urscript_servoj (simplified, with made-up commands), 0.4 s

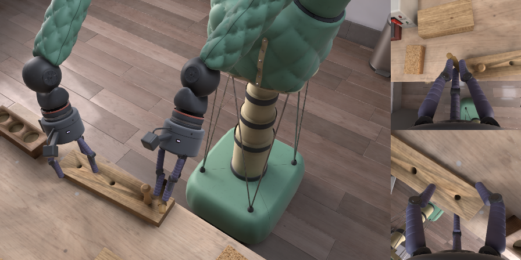R joints 7 71 8 49 -2 45 106, 727 -141 902, 13 30 -95, 92 -38 0, 84. L joints -6 27 65 50 81 -25 111, 708 109 989, 66 10 -75, 32 -93 16, 15. Torso joints 360. Camera 1011 397 1642, -55 -38 -75, -58 82 0
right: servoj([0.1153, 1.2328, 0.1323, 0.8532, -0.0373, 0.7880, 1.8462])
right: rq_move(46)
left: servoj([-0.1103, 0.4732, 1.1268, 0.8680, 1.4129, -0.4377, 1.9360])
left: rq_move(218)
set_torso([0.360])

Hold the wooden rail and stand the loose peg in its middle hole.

right: servoj([0.1164, 1.2361, 0.1315, 0.8505, -0.0344, 0.7886, 1.8422])
right: rq_move(101)
left: servoj([-0.1849, 0.5071, 1.0128, 0.8851, 1.9618, -0.3430, 2.2837])
left: rq_move(255)
